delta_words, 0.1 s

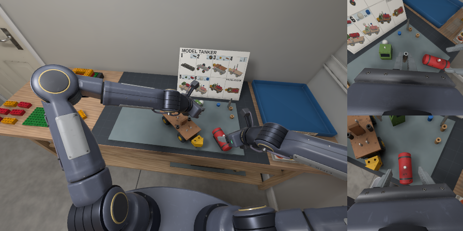R 239 568 327, -20 84 51, 93 0 37, 72. L 126 523 451, 62 66 43, 57 0 -82, 11. Base. Camera 1501, 0 79 61, 100 0 0

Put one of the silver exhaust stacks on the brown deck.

R right 0 tipaway 0 L left 42 down 7 near 12 ccw 2 close 11 B500500500
